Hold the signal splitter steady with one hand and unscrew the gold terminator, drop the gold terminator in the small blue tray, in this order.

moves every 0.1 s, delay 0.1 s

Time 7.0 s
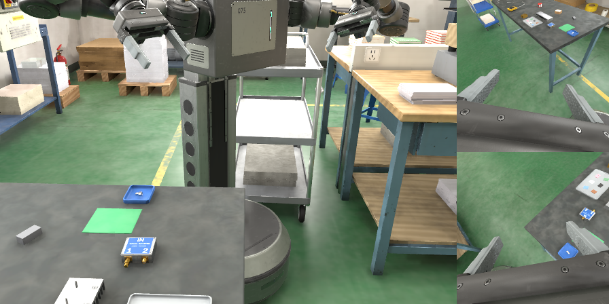C524 R467542467559567455440500420110e375511531 L584544537459549423427533559110e652536631

hold
R500497500 L500497500
R500491500e500491500 L500491500e500491500
R500483500e500483500 L500483500e500483500
R500476500e500477500 L500476500e500477500
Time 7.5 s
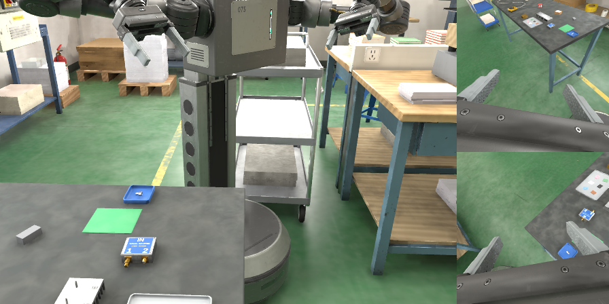C524 R467539467559567455440500420110e375507531 L584540537459549423427533559110e652532630

R500473501e501477499 L500474501e500475499
R500476500e500478500 L500475501e500476499
R500480500e500480500 L500480500e500480500
R500481500e500480500 L500480500e500480500
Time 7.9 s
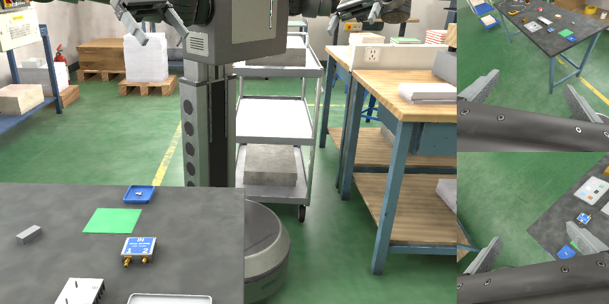C524 R467529467559567455440500420110e375498530 L584530538459549423427533559110e652522630

R500480500e500480500 L500480500e500480500
R500480500e500480500 L500480500e500480500
R500483501e500481500 L500483500e500483500
R500490501e499485501 L500490500e500488501
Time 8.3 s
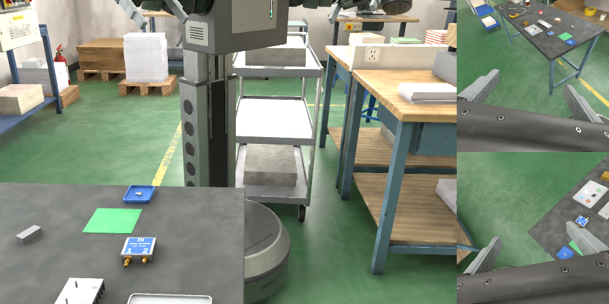C524 R467521467559567455440500420110e375490530 L584522537459549423427533559110e652514630

hold
L500500500
hold
hold
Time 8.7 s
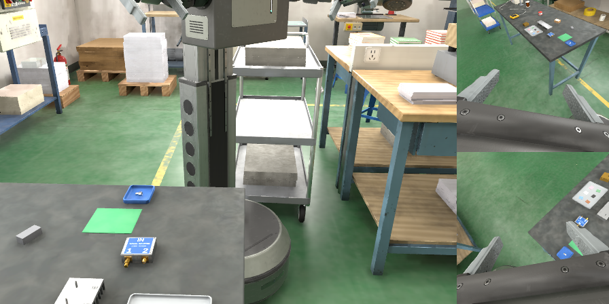C524 R467520467559567455440500420110e375488531 L584522537459549423427533559110e652513631

R500499500
R500499499
R499502494500501500500
R497507488500503500496
R495512479500504500500 L500500500
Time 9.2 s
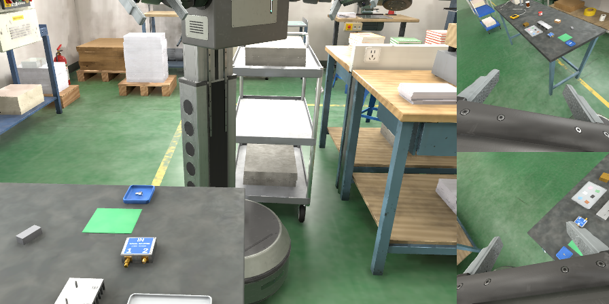C524 R466521465558567454438500421110e375489530 L584522537459549423427533559110e652513631

R493518471499506500494
R491524463499508500500
R490529459499510499500
R491533458499510499500
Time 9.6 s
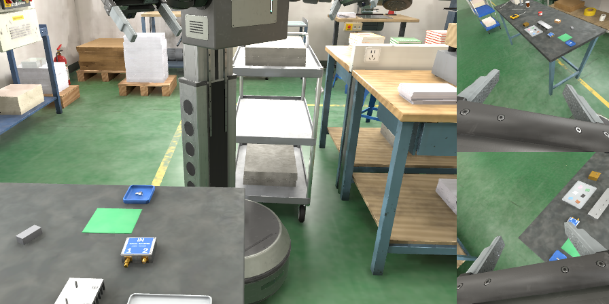C524 R463530451554567448431500428104e377491524 L584522537459549423427533559110e652513631

R492536459499511500496
R493538461499511500500
R494540463498511500497
R496542466498511500500
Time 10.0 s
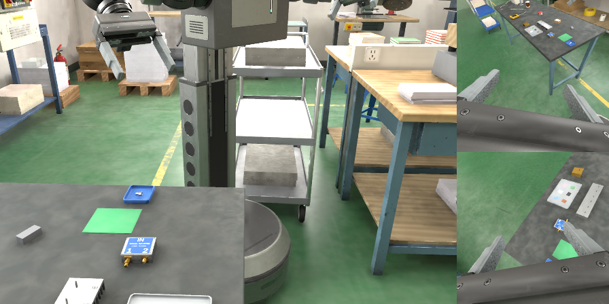C524 R461546434546566440421500439097e381495515 L584522537459549423427533559110e652513631

R497544471499512500496
R499547477499514499500
R501548483498515499497
R502549489498516500500
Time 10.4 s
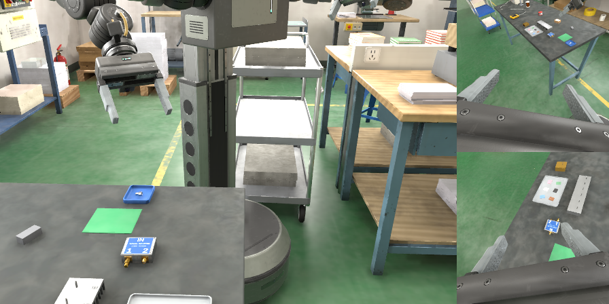C524 R460565424535564432411500455090e386500505 L584522537459549423427533559110e652513631

R502549494498516500497
R502549493498517499500
R500547490498517499500
R499546485499516499500
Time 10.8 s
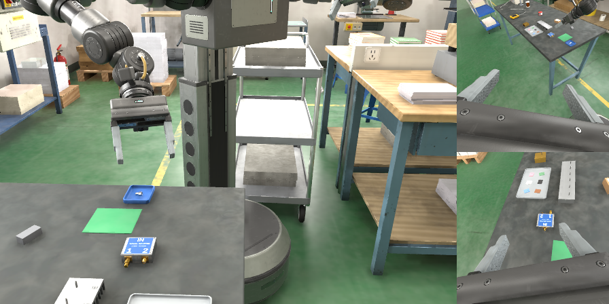C524 R461585420518562424403499476087e395508495 L584522537459549423427533559110e652513631

R497544481499515500500
R497538479499513500500
R497531481499510500497
R498522486499507500497
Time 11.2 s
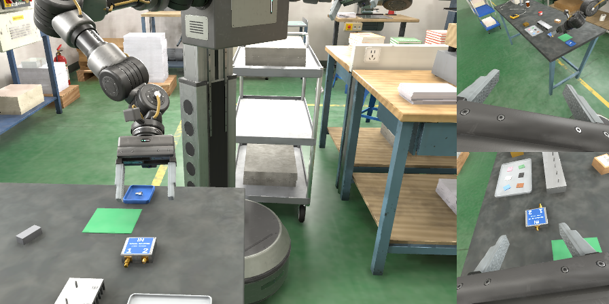C524 R460601412504561421400500495087e405519486 L584522537459549423427533559110e652513631

R498514492499504500497
R499506496
R500501499500501500500
hold
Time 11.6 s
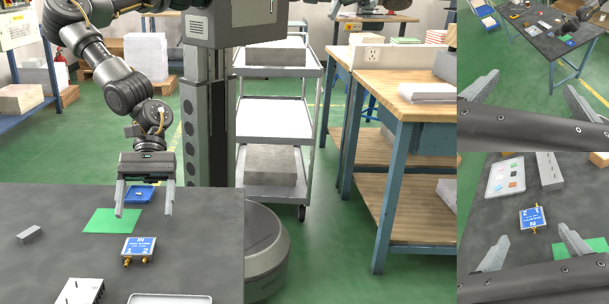C524 R459605410501561421400500499084e408522485 L584522537459549423427533559110e652513631

hold
hold
hold
R500503496500500500494
R500507491500500500488
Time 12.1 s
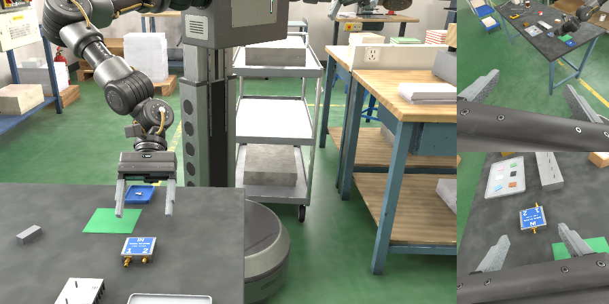C524 R459605409501561421400500499084e409522484 L584522537459549423427533559110e652513631

R500512485e510506494
R500515481e514508492
R500514480
R500513483
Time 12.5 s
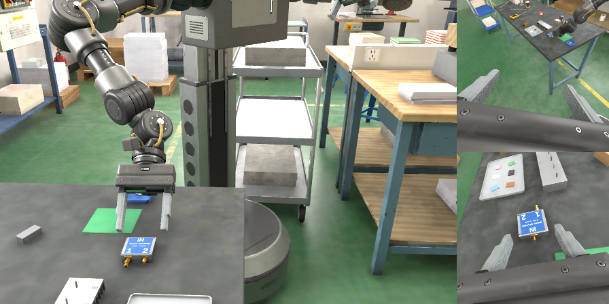C524 R459611402501561421400500499072e414525482 L584522537459549423427533559110e652513631

R500510488
R501506492500500500497
R500503496500500500497
hold
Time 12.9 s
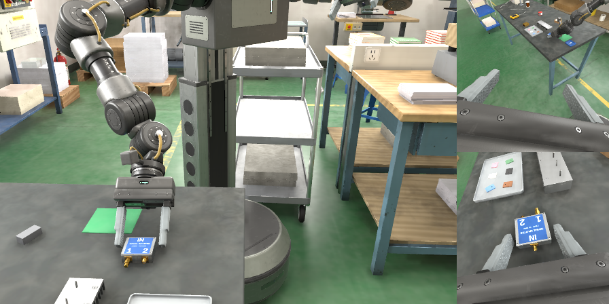C524 R459614398501561421400500499069e417528480 L584522537459549423427533559110e652513631

hold
R500499500499500500474
hold
hold
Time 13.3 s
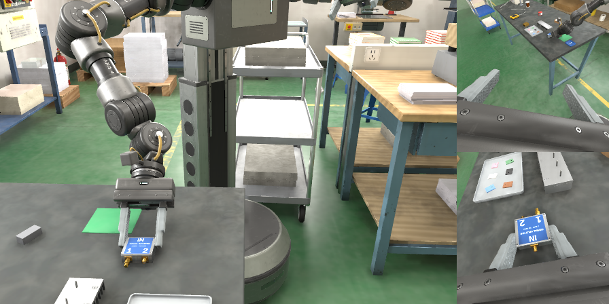C524 R459614398501560420400500499054e417528480 L584522537459549423427533559110e652513631

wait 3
R500497500 L500501498500499502496
R500494500 L501503495501498505492
R501489501 L501505490502497508500
R504485502500499500500 L501507487502497511496
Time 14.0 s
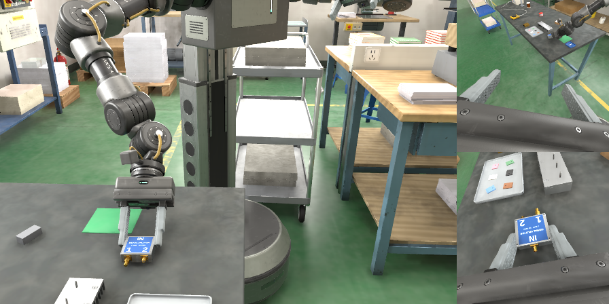C524 R459613398501561420400500499054e416527481 L585522536458547422424529558102e651516630

R509481505500497500500 L502509483503495515500
R514479508500495500500 L503512481504494517496
R521479512500493500500 L502512480504494518500
R527480515500491500500 L501512481503494518495
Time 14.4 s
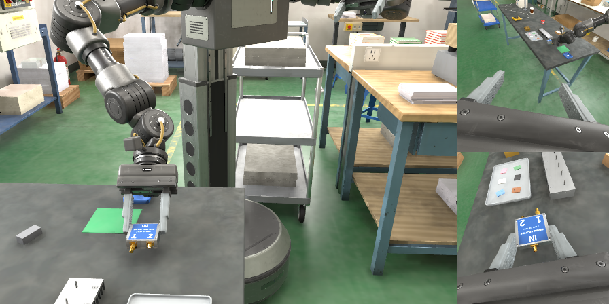C524 R464605401505561421400500494054e413523482 L585527528454542422416509554094e649525627

R533481519500489500500 L501512482503493518500
R537482521500488499500 L501513482503493518496
R539483523500487499500 L500513482504494519500
R538484523500487500500 L500513483504494518496
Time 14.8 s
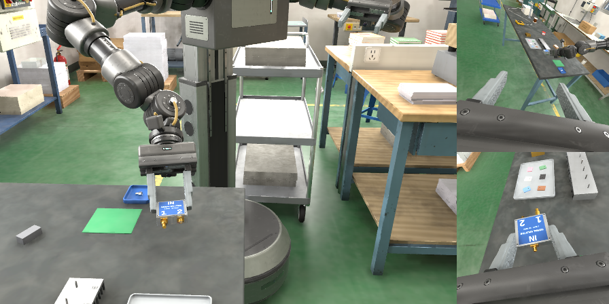C524 R478597409518561423402500478054e411521482 L586532521451533419413483546085e646536625

R538483522500487500500 L498512485503494518500
R539483522500487500500 L497512488503493518496
R539483523500487500500e506495495 L496512491504493518500
R539483524500487500500 L495511492504494518496
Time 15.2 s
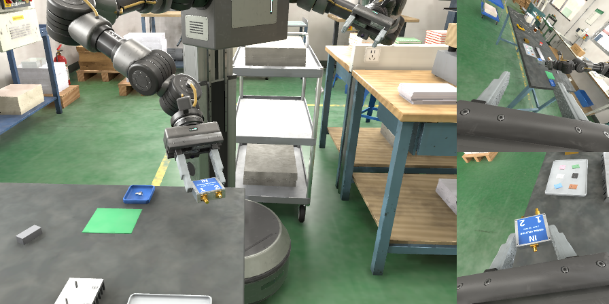C524 R494591418531561427408500460054e413519481 L585537514451525416417458536077e642546624

R539482523500487500500 L495511493503494518500
R539484523500487500500 L494510494503494518496
R539484522500487499500 L495510493504494518500
R539483522500487499500 L496510491504494518496
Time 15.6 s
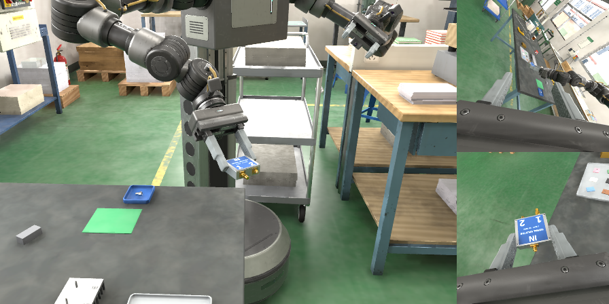C524 R510584428544561434417500444054e417519478 L582541511453516413428436527069e636556625

R540483522500487500500 L497511489504493518500
R540484521500487500500 L498512488504493518496
R541485521500487500500 L499512487503494518500
R541484520500487500500 L500512486503494518495
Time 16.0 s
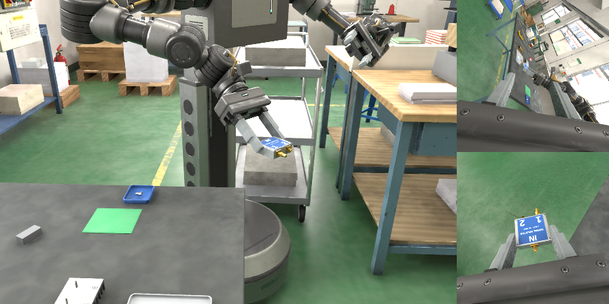C524 R526577437556561444429500429054e425519475 L582546507458510410445418517061e629566623

R540483520500487500500e523495489 L500511485503494518500
R538484521500487500500e524493490 L500511485504493518496
R538483523500487500500 L499512486504493518500
R537483525500487500500 L499512486504494518496
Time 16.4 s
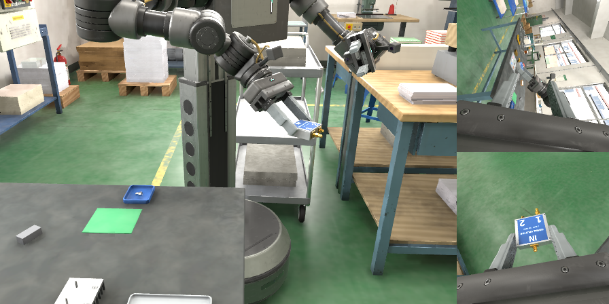C524 R543571446565561455444500417054e435517471 L581551500464504407467406508052e621573621

R537482526500487499500 L500512485504494518500
R535483527500488500500 L500511484503494516494
R534482527500488500500 L497511480503495514500
R531483526500488500500 L496507476502496511500
